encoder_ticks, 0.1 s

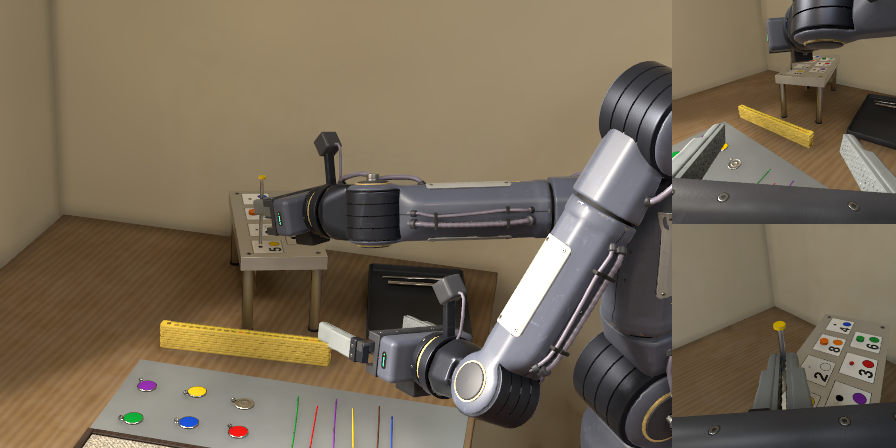R joints -70 82 -41 36 -43 51 83, 599 302 185, 96 -4 -28, -4 -100 0, 4. L joints 70 -8 -7 141 85 76 19, 316 375 140, 97 -17 -17, -20 -97 -15, 110. Torso joints 375. Camera -488 1219 760, 66 -64 -39, -68 -73 6
1256,2985,1577,2460,1563,2626,2987,4,2847,1961,1966,3649,3009,2914,2266,110,375

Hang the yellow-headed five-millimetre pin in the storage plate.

1257,2987,1576,2460,1562,2625,2989,0,2847,1961,1967,3649,3010,2914,2266,110,375
